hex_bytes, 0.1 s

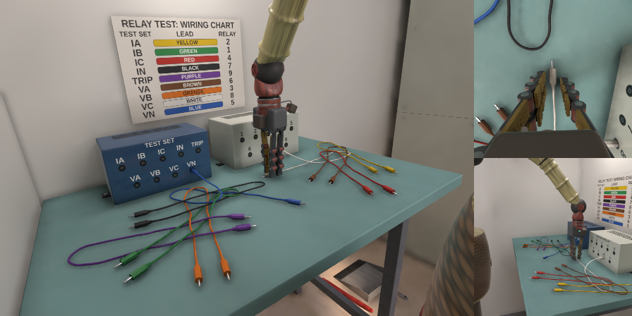R 81 284 722, 0 100 -1, -54 1 84, 24. Base. Camera 309, -2 32 95, 100 7 0

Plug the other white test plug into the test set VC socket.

8007FD811800800800D73800800800
